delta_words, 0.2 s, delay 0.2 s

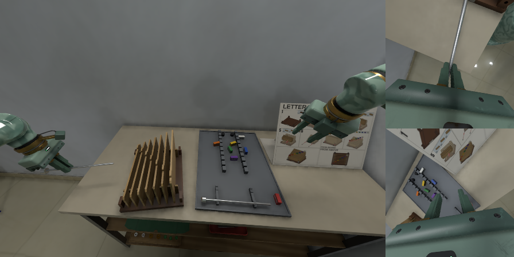R 380 305 342, 0 94 34, 77 22 -60, 40. L -485 445 305, 23 97 4, 14 0 -99, 7. Base. Head 0 39. Camera 1341, 0 63 78, 100 0 0

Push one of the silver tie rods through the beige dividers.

R right 1 near 1 tipaway 0 L right 1 up 1 near 1 tipaway 0 close 7 B515517459
